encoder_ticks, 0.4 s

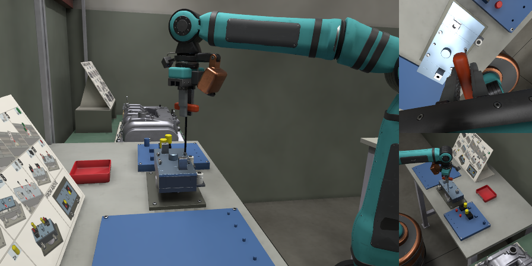R joints 13 -9 95 0 94 -166, 548 -110 1094, 0 0 -100, -45 -89 0, 17. Camera 450 753 1241, 7 -97 -23, -100 -8 3
2194,1948,3124,2049,3119,156,17

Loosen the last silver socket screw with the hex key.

2193,1949,3122,2051,3120,775,0
